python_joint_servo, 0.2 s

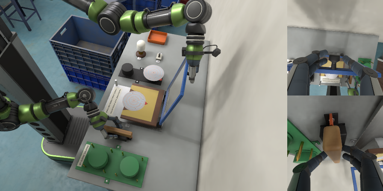R joints -24 -18 116 -56 -89 -44, 464 -207 873, 68 -10 -72, 15 99 0, 36, tips 0 -27 146, 12 26 146, -12 26 146. L joints -17 68 49 38 -96 106, 772 -62 1192, 20 -3 -98, -15 -99 0, 37, tips 0 27 145, 12 -27 146, -12 -27 146. Torso joints 650. Base. Camera 611 -550 1761, -3 54 -84, 99 10 3
right.servo_j([-0.424, -0.320, 2.032, -0.977, -1.552, -0.771])
right.gripper.move(0.036)
right.move_thumb(0.000, -0.027, 0.146)
right.move_index(0.012, 0.026, 0.146)
right.move_middle(-0.012, 0.026, 0.146)
left.servo_j([-0.303, 1.193, 0.852, 0.664, -1.682, 1.852])
left.gripper.move(0.037)
left.move_thumb(0.000, 0.027, 0.145)
left.move_index(0.012, -0.027, 0.146)
left.move_middle(-0.012, -0.027, 0.146)
torso.move(0.650)
base.move(0.000, 0.000, 0.000)

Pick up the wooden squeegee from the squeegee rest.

right.servo_j([-0.425, -0.321, 2.033, -0.978, -1.554, -0.772])
right.move_index(0.012, 0.026, 0.147)
right.move_middle(-0.012, 0.026, 0.147)
left.servo_j([-0.303, 1.191, 0.858, 0.665, -1.686, 1.855])
left.move_middle(-0.012, -0.026, 0.146)
